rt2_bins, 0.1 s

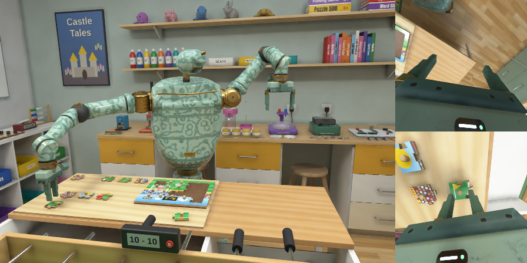R 475 -609 53, 1 1 -100, 97 -23 0, 34. L 354 415 359, 0 0 -100, 0 100 0, 110. Base. Camera 1690 -174 555, -97 14 -21, 15 99 -2

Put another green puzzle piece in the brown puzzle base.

0 126 127 122 128 128 128 175 128 128 128 128 128 128 0 128 128 128
